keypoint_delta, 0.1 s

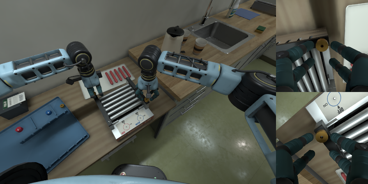R 41 482 327, 0 100 0, -100 0 1, 28, tips 18 -22 131, 19 22 131, -19 22 131, -19 -22 131. L -203 482 349, 0 100 0, -38 0 93, 28, tips 18 22 131, 19 -22 131, -19 -22 131, -19 22 131. Base. Camera 1345, 0 81 59, 100 0 0

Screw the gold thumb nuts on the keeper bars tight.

R489501496489499526513499476t500500500i500501500m500500500r500501500 L492500508475501484527501517t500500500i500500500m500500500r500500500 B500500500
